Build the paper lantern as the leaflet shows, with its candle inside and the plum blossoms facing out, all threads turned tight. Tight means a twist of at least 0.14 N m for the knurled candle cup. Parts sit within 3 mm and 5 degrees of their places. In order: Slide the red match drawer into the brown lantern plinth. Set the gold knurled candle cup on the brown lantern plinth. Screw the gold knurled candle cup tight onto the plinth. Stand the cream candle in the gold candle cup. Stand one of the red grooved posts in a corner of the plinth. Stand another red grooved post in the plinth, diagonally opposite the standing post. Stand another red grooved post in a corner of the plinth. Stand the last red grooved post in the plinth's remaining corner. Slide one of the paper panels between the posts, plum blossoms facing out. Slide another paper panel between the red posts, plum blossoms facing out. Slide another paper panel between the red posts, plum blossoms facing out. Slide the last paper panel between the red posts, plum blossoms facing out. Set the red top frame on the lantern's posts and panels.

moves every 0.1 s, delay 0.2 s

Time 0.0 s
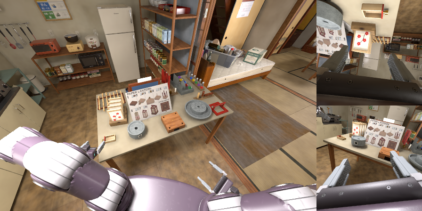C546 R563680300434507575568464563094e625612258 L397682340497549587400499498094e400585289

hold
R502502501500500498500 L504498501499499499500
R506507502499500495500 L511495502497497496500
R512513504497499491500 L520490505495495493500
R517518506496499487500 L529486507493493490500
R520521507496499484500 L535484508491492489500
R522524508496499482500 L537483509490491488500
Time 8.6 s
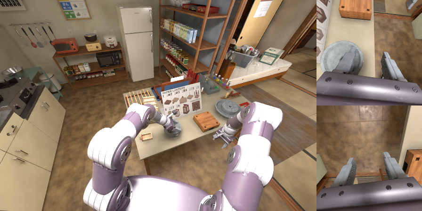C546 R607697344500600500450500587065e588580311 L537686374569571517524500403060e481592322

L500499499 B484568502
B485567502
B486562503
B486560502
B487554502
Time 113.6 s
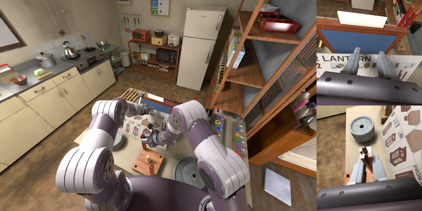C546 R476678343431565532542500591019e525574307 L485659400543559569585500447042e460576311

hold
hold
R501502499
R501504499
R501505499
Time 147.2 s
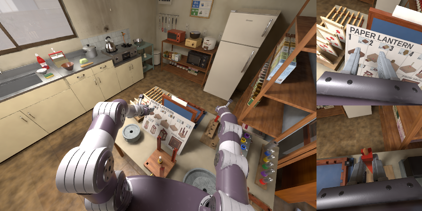C546 R637689416544565561581499442019e585623322 L485661400543559569585500447042e460578311

R499480498 L498499506499493500500
R498470496 L497499509499489500500
R497465492 L496500512498486500500
R493460484 L496499514498484500500
R489457476500501500500 L495499516498483500500
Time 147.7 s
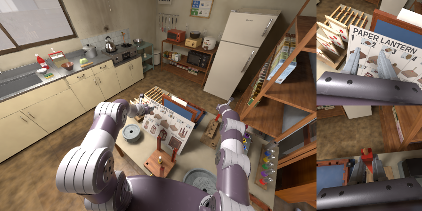C546 R636683415544565561581499442019e585614322 L485661402536560572589499455042e461579310

R486456472 L494499516498482500500
R485457470 L493500515498481500500
R487461472 L492501513498482500500e507538492
R489466475 L490502512498482500500e507532499
R491475481 L487503512498482500500
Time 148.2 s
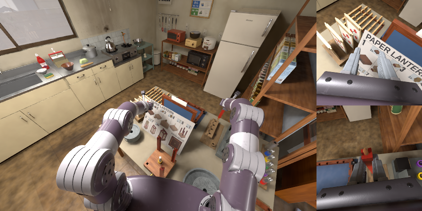C546 R632661405545565561581499442019e582585316 L482661411514563577599497485042e466587309

R494481487500500500500 L484502512498481500500
R497490493 L482504511498481500500e506513513
L480506510498482500500e506509517
L477507509498482501500e504507519
L475508507498482501497e504508519
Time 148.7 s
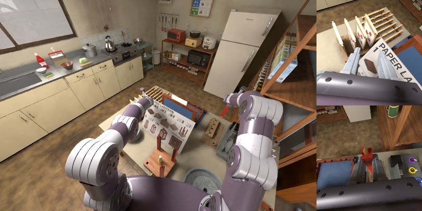C546 R628646397545565561581499442019e578570309 L476661418489566574598497518042e469596311

L473509507498482500500e502508521
L472509506498482500500e501508522
L472509506498482500500e501509523
L473511506498483500500e500511524
L474519509499486500500e499518525
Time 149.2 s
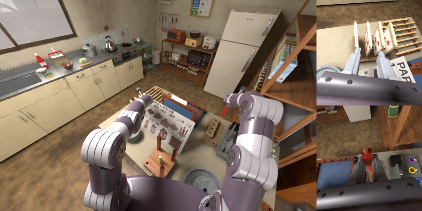C546 R628646397545565561581499442019e578570308 L463666422466569564587498548039e470600322

L477527512499491501500e497524525
L480530514500495501500e495529522
L484527515e494526518
L487521512e494520515
L491514509
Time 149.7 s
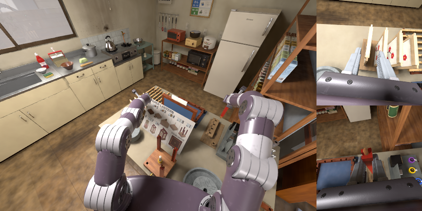C546 R628646397545565561581499442019e578570308 L450677428453571553575500566039e469609333

L495506504
R499499498
hold
L500499499
hold
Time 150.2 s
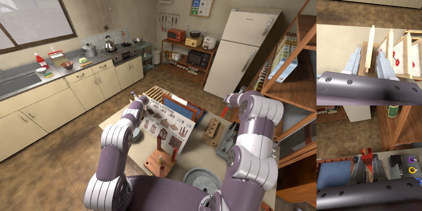C546 R628646397545565561581499442019e578570308 L446684432453570553575500566039e467616338

L499500499
L498502500500500499500
L497503502
L497503501
hold
hold
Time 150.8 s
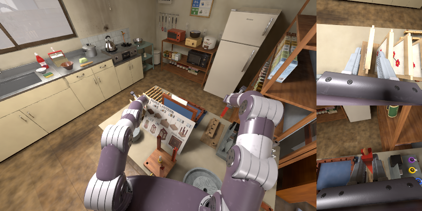C546 R628646397545565561581499442019e578570308 L446685433453571553575499566039e467617338

L500498499501501500461
hold
L499499498500500500500
hold
L500499499
